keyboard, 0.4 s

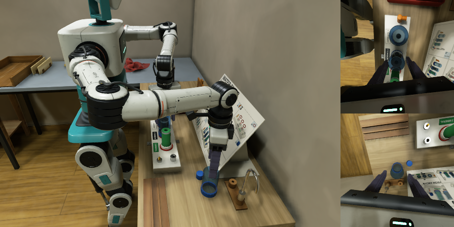R 142 517 521, -1 100 0, 15 0 99, 76. L -22 527 815, 0 100 0, 94 0 33, 66. Base. Camera 648, 0 52 85, 100 0 0

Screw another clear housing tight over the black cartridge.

L> q41
